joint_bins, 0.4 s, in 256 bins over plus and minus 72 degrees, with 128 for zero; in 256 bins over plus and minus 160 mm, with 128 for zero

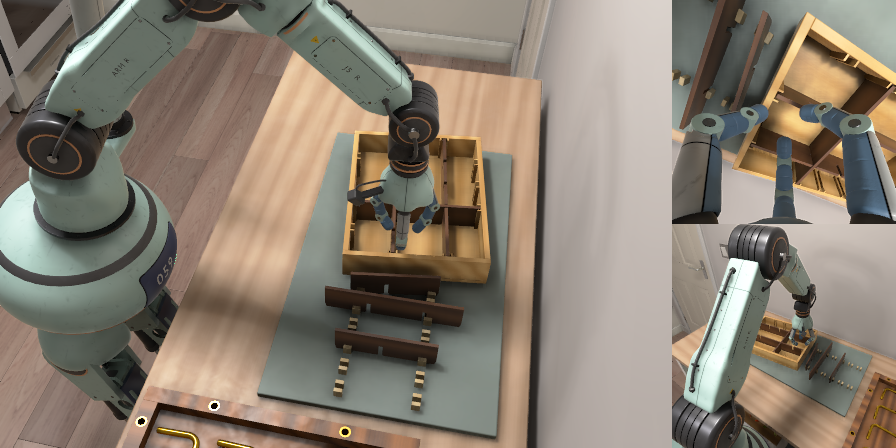R joints -8 32 98 -1 45 -86, 511 76 106, 0 0 -100, -8 100 0, 39, tips 0 -28 146, 23 14 146, -24 14 147. Torso joints 312. Base. Camera 577 -768 1024, -14 67 -73, 98 21 0

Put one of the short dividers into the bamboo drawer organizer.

147 124 135 130 125 111 70 128 128 128 128 128 128 128 128 128 128 128 128 128
